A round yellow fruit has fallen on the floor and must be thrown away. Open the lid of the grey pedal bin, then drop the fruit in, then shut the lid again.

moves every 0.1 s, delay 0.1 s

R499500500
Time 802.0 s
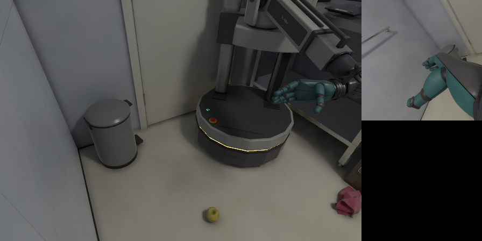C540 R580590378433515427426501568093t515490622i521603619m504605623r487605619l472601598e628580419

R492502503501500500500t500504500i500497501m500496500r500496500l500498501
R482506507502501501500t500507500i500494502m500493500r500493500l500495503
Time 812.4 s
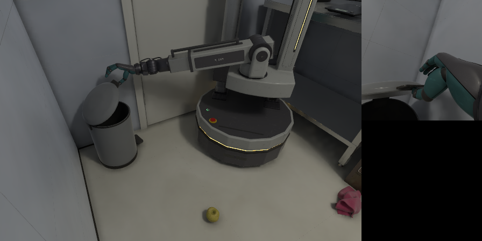C540 R403640508431558457433426507050t515514622i521579623m504579623r488580620l472581606e478627529

R471464473500499499500t500504500
R468467472t501504500
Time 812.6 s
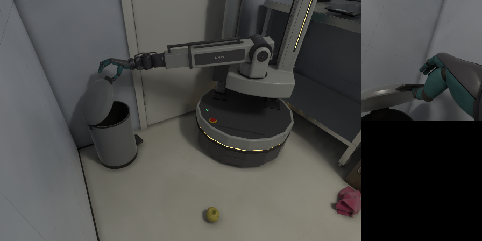C540 R397631503432559456432427507050t515515622i521579623m504579623r488580620l472581606e472620524

R466471470499500499500
R464475469499500499500
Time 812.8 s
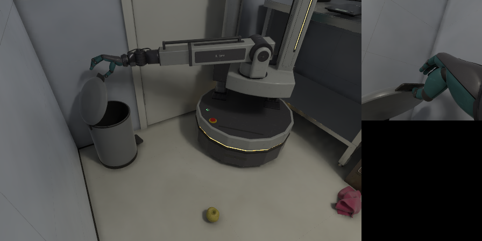C540 R390625497433559456432427506048t515516622i521579623m504579623r488580620l472581606e464615519

R464480468499499499500
R463484469498500499500
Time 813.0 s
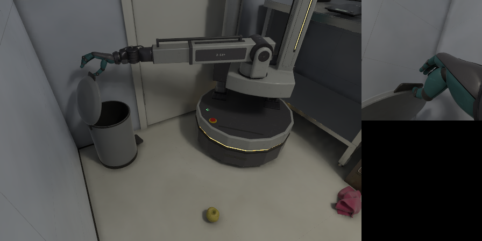C540 R382620490434560455431428507048t515517622i521579623m504579623r488580620l472581606e456611514

R465489472
R468494475498500499500
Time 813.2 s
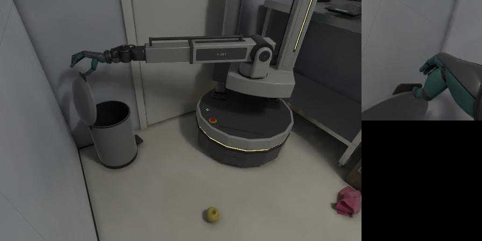C540 R374617484434560454430429507047t515517622i521579623m504579623r488580620l472581606e448609509

R473496480
R478498484499500500500
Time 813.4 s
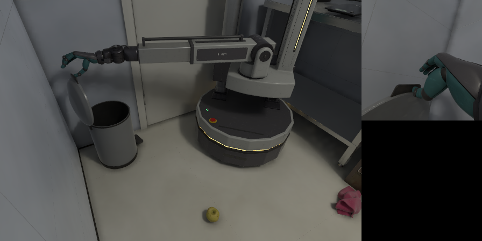C540 R367616479435560453429430508047t515518622i521579623m504579623r488580620l472581606e442608505

R488499490t500499500
Rt500498500
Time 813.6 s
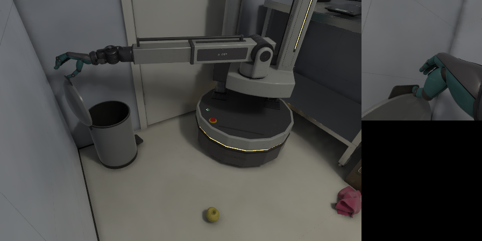C540 R363616476435560453429430509046t515518622i521579623m504579623r488580620l472581606e438608503

R500500499500500500500t500499500
R500500499
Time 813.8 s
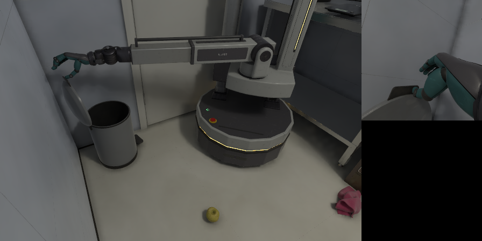C540 R362616476435560453429430509048t515516622i521579623m504579623r488580620l472581606e438608503

hold
R502500500t501497500i500502500m500502500r500502500l500502500
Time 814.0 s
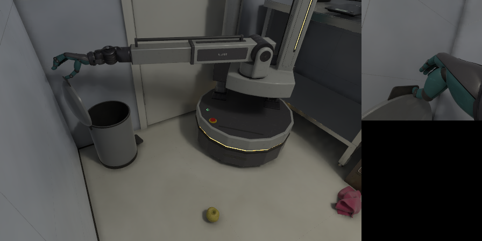C540 R362616476435560453429430509048t515516622i521579623m504579623r488580620l472581606e438608503

R510502505499500500500t501493499i500506500m500505500r500505500l500505499
R520505510498499499500t500490500i500509500m500509500r500508500l500507498
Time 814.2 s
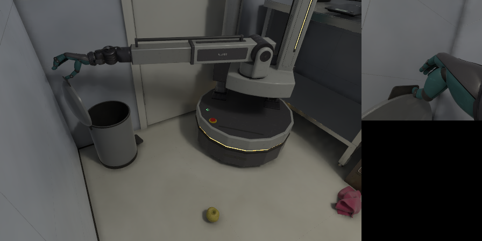C540 R364616477435560452429430509052t515514622i521581623m504581623r488582620l472583606e440608504

R532509512498498498500t500489500i500511500m500511500r500510500l500509497
R540514511497497498500t500489500i500511499m500511500r500511500l500508497
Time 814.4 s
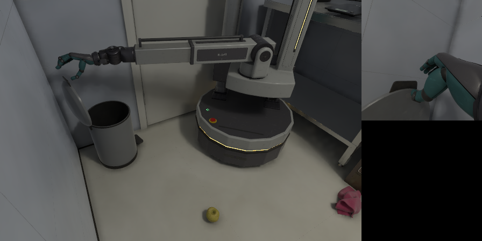C540 R371618479437560451428431509066t515507622i521588623m504587623r488588620l472588605e446610507

R543521506496497497500t500489500i500510498m500511500r500510500l500508497
R544528499496497497500t500489500i500510497m500511500r500509500l500508497
